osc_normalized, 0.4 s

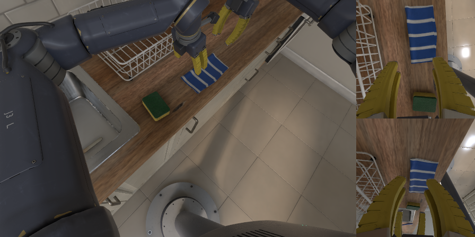R 725 -109 1014, -19 24 -95, -78 -63 0, 45. L 608 37 1013, 20 -24 -95, -78 -63 0, 75. Camera 176 185 1495, 40 -15 -91, -11 -99 11

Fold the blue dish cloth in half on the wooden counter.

[-0.014, -0.132, 0.175, 0.004, -0.005, -0.003, -0.91, -0.131, 0.012, 0.176, 0.006, 0.002, 0.000, -0.94]
